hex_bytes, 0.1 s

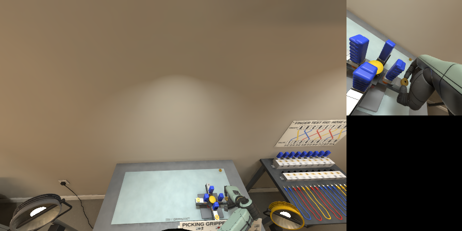R 364 960 341, 0 100 0, 9 0 100, 12, tips 22 34 129, 24 77 131, 8 54 89, -13 48 80. Base. Camera 1071, 0 60 80, 100 0 0

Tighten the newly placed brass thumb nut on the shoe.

800800800800800800E067C480B8048387F5800800800800800800800800800800
